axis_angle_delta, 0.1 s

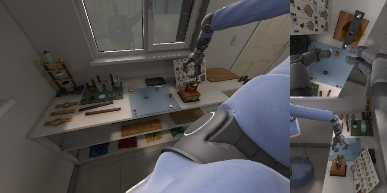R 433 -802 233, 11 -3 -99, -96 27 -11, 34, tips 0 -29 158, 15 27 160, -15 28 160. Base. Camera 116 -63 628, 57 -48 -66, -65 -76 0

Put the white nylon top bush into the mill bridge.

position: 2.4 1.9 -1.1; rotation: 0.00 0.09 1.00 9.0; gripper: 3.4; thumb: 0.0 0.0 0.0; index: 0.0 0.0 0.0; middle: 0.0 0.0 0.0
base: 0.0 0.0 0.0
